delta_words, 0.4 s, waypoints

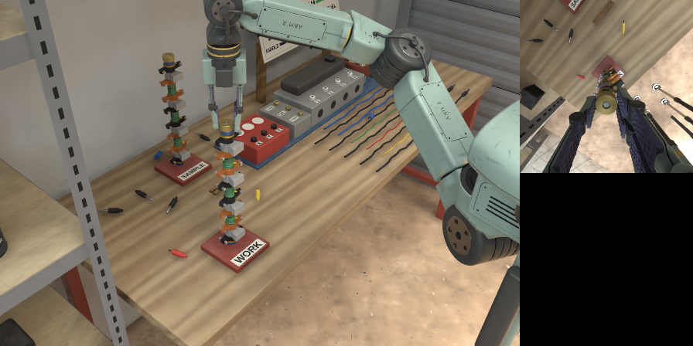R -68 583 946, 0 100 0, 100 0 4, 30. Base. Camera 1674, 0 61 79, 100 0 0

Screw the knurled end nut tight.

R near 1 ccw 2 close 10 B500500500
